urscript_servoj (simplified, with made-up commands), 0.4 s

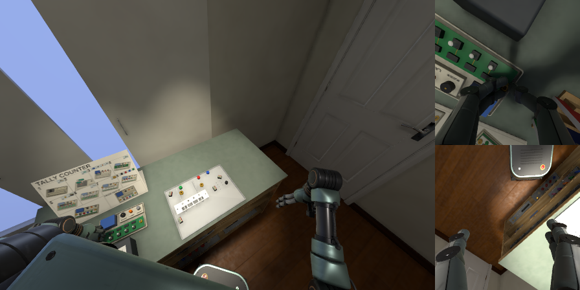R joints 10 5 106 5 -115 -89, 452 -258 1014, 0 0 -100, 0 100 0, 126, tips 0 -75 146, 12 74 147, -12 74 147. L joints -47 62 74 82 -36 -44, 150 623 838, 4 0 -100, -94 33 -4, 1, tips 0 9 145, 12 -7 146, -12 -10 146. Torso joints 902. Base. Head 14 46. Camera 130 21 1664, 68 16 -72, 23 -97 0
right: servoj([0.1669, 0.0842, 1.8459, 0.0930, -2.0110, -1.5450])
right: rq_move(0)
right: set_thumb([0.000, -0.075, 0.146])
right: set_index([0.012, 0.074, 0.147])
right: set_middle([-0.012, 0.074, 0.147])
left: servoj([-0.8240, 1.0810, 1.2918, 1.4279, -0.6217, -0.7677])
left: rq_move(253)
left: set_thumb([0.000, 0.009, 0.145])
left: set_index([0.012, -0.007, 0.146])
left: set_middle([-0.012, -0.010, 0.146])
set_torso([0.902])
set_base([0.000, 0.000, 0.0000])
set_head([0.2369, 0.8012])

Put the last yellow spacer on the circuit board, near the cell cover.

left: servoj([-0.7777, 1.0429, 1.2562, 1.4038, -0.6471, -0.7976])
left: rq_move(255)
left: set_thumb([0.000, 0.005, 0.143])
left: set_index([0.012, -0.005, 0.145])
left: set_middle([-0.012, -0.006, 0.144])
set_base([0.000, 0.000, 0.0001])
